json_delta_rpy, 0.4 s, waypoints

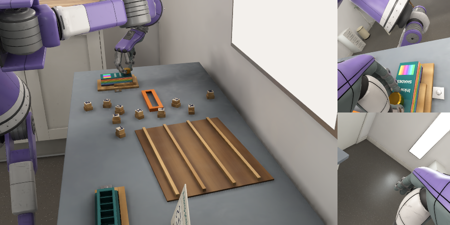R 355 -9 281, 0 0 -100, 100 0 0, 96, tips 15 -12 123, 21 106 124, 4 106 125, -13 107 122. L -271 465 58, 0 0 -100, -62 78 1, 19, tips 15 -29 124, 24 -63 125, 6 -64 124, -10 -43 56. Base. Camera 1095 374 532, -89 16 -43, 19 98 -3

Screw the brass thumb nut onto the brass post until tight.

{"right": {"position": {"x": 0.1, "y": 0.0, "z": 0.0}}, "left": {"position": {"x": 1.3, "y": 1.7, "z": -0.5}, "rotation": {"roll": -0.3, "pitch": -0.3, "yaw": -28.2}, "grip": 0.05, "thumb": {"thumb_x": 1.0, "thumb_y": -16.3, "thumb_z": -4.6}, "index": {"index_x": -1.5, "index_y": 7.2, "index_z": -1.8}, "middle": {"middle_x": -0.3, "middle_y": 9.0, "middle_z": -3.7}, "ring": {"ring_x": 0.0, "ring_y": 0.2, "ring_z": 0.4}}}
